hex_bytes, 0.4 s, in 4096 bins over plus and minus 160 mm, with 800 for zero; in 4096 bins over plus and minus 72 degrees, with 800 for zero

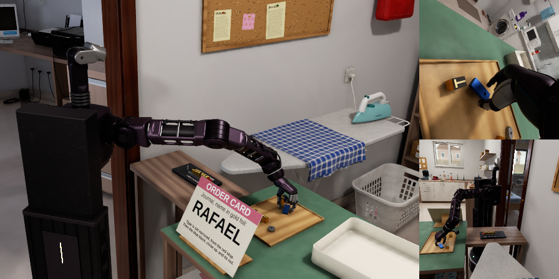R 315 931 1513, -9 96 -25, 94 0 -34, 19, tips 12 17 105, 13 62 106, 5 36 62, -8 34 55, -18 33 50. Base. Camera 1805, 1 40 92, 100 -3 0

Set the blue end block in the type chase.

80F80382E800800800FFF802857801801790802800800800800800800800800800800800800
